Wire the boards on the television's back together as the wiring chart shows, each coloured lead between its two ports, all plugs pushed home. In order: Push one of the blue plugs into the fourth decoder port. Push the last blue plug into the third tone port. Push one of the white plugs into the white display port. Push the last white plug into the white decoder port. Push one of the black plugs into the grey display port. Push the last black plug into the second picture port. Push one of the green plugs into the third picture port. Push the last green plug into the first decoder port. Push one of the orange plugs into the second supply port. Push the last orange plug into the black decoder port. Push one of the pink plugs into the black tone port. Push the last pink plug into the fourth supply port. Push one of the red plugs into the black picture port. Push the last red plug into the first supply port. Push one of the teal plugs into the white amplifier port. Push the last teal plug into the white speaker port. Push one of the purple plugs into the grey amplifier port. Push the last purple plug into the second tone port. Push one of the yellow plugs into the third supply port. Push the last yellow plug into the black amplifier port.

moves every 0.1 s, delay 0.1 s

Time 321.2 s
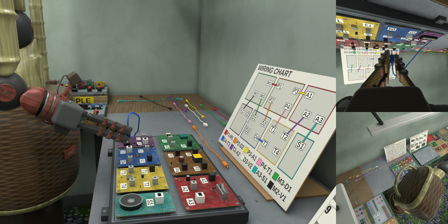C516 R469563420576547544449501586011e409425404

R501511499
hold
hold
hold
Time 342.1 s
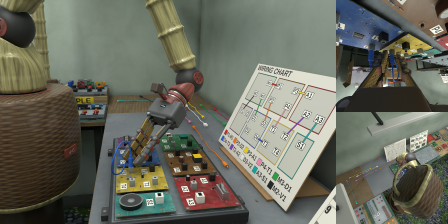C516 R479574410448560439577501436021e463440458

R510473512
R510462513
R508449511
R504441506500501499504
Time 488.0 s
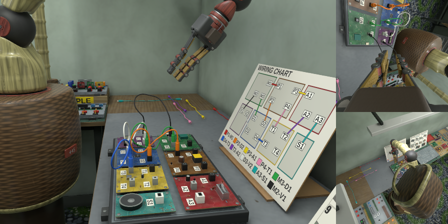C516 R505527468438578494429441461021e457419466

R507503557479499488500
R508508556480500485500
R507516554483500483500
R506522553485499481500
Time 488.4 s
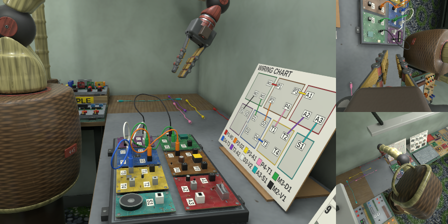C516 R509530493454583467418446479021e454418487

R505527551487499480500
R505530550490499479500
R505533550493499478500
R506533550496499477500
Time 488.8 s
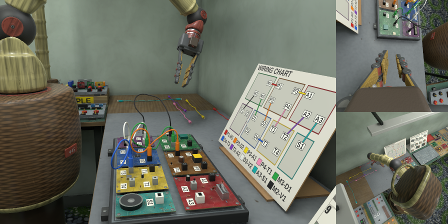C516 R512542516481584450406470486021e450423505

R506535550499499478500
R506535550502499479500
R506538548503498481500
R507540542504498483500
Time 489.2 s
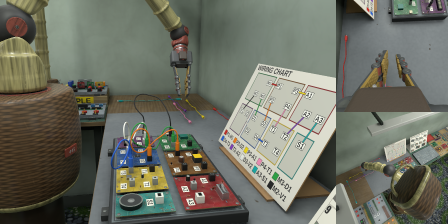C516 R515558539508585448401500485021e446432520

R508543522505499488500
R509541502504499492500
R509533490
R506522488
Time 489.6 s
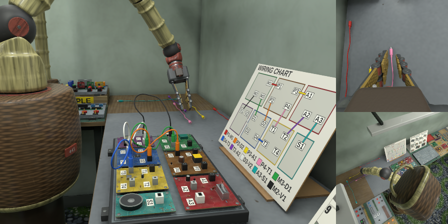C516 R519577547522584451403516484021e447443528

R503510491501499499500
R499502496
hold
hold
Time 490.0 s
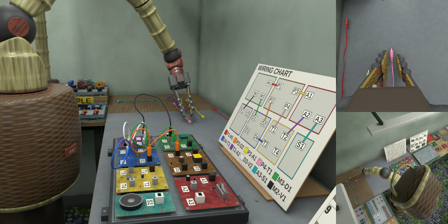C516 R520581545524585452403517483021e449446528

hold
hold
R499498498
R499498497
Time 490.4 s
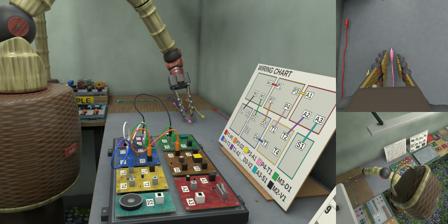C516 R520581544524585452403517483021e449446528

hold
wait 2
R500499498
R500499496501501500500
R501500495
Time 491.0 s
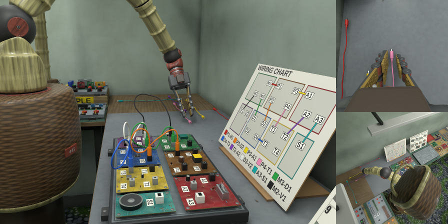C516 R521581544524585452403517483021e449446528

R501501496501500500500
R500503497
R500503498
R500503498
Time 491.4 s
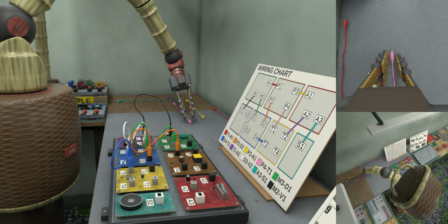C516 R521582542523585453403517484021e450447527

R500502498
R500502498
R500502498
R500501497
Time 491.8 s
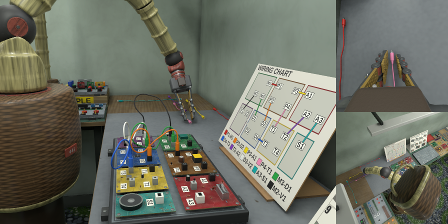C516 R522584542523585453403517484021e450448527

R500501496
R499501496
R499501496
R500501496
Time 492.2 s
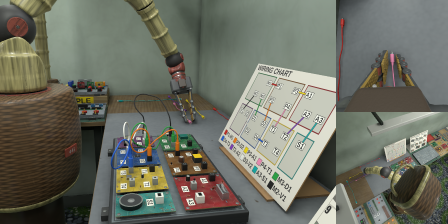C516 R522586541523585453403517484021e451449526

R500502495
R498498499
hold
hold
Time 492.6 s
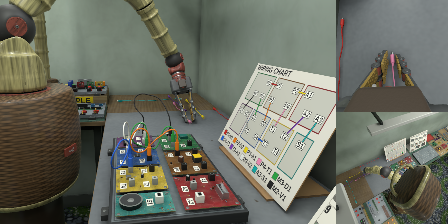C516 R522586540523585454403518483021e451449526

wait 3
R498500499500500500486
hold
R499501500
hold
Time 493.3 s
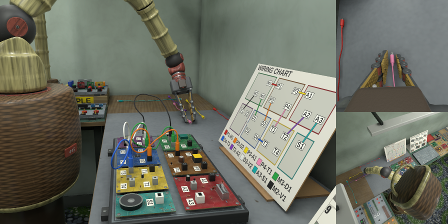C516 R522586540523585453403518484022e451449526

hold
R498501499
hold
hold
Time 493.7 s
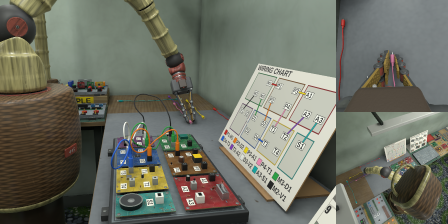C516 R523586540524585453403518484011e451449526

hold
hold
hold
R498493499
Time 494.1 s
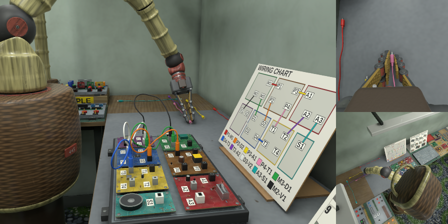C516 R523586541524585454403518484010e451449526

R497484500
R498473504
R497468508
R496463516
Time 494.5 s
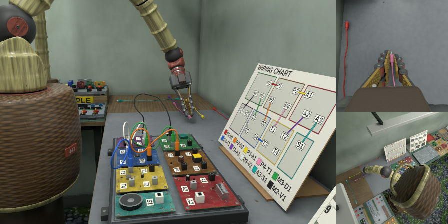C516 R522579542523585454403518483010e449445525

R495460523
R494455531500502501500
R493452536501503502500
R493448538501504503500
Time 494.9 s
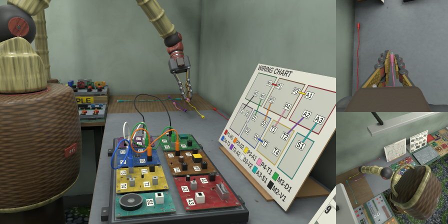C516 R520561553522586454403517485010e444438527

R492447539501504504500
R492446539502505504500
R492446540502505503500
R492446539502505503500
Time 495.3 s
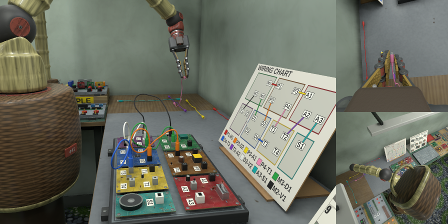C516 R517539571515588454401513492010e441434531

R492445539503505504500
R493443535504505504500
R494442527504505504500
R498442506504505503500
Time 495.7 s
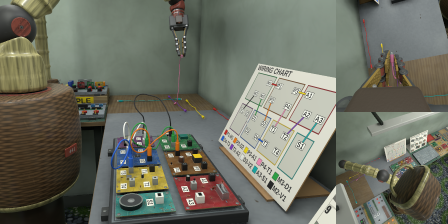C516 R515515587508590458400508499010e441435536

R502446482504504503500
R505461457505504503500
R508478440505505503500
R510491434505505503500
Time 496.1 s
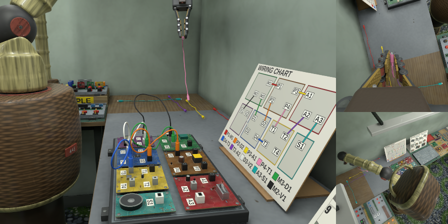C516 R516496577501593464400503506010e441426529

R511497435505504502500
R510500436505503502500
R509499436505503501500
R509498435505503501500
